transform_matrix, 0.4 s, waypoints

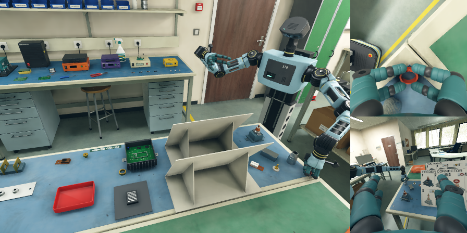R 520 -192 391, 14 99 -7, 98 -15 -13, 112, tips 19 -66 131, 19 66 131, -19 66 131, -19 -66 131. L 516 477 -10, 0 0 -100, 92 38 0, 7, tips 19 12 107, 19 -11 107, -19 -12 107, -19 12 107. Base. Camera 1518 573 781, -54 -64 -55, -78 62 4
right matrix: 0.140 0.980 0.144 0.520 0.051 -0.152 0.987 -0.192 0.989 -0.131 -0.071 0.391; gripper: 0.112; thumb: 0.019 -0.066 0.131; index: 0.019 0.066 0.131; middle: -0.019 0.066 0.131; ring: -0.019 -0.066 0.131
left matrix: -0.383 0.924 0.003 0.516 0.924 0.383 -0.004 0.477 -0.005 0.001 -1.000 -0.010; gripper: 0.007; thumb: 0.019 0.012 0.107; index: 0.019 -0.011 0.107; middle: -0.019 -0.012 0.107; ring: -0.019 0.012 0.107
base: 0.000 0.000 0.000

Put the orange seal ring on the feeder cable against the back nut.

right matrix: 0.139 0.980 0.144 0.519 0.050 -0.152 0.987 -0.193 0.989 -0.130 -0.070 0.391
left matrix: -0.382 0.923 0.053 0.516 0.924 0.382 0.006 0.471 -0.014 0.051 -0.999 0.025; gripper: 0.000; thumb: 0.019 0.008 0.105; index: 0.019 -0.006 0.103; middle: -0.019 -0.007 0.104; ring: -0.019 0.007 0.103
